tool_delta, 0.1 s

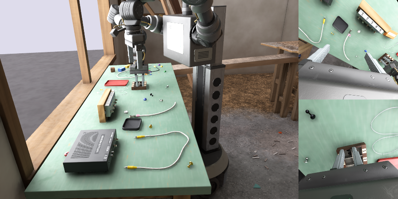R -78 459 1325, 0 100 0, -100 0 1, 24. L -71 233 956, 0 100 0, -36 0 93, 110. Base. Camera 1294, -2 39 92, 100 5 0

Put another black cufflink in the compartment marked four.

R506496492500500495500 L500500500 B500500500
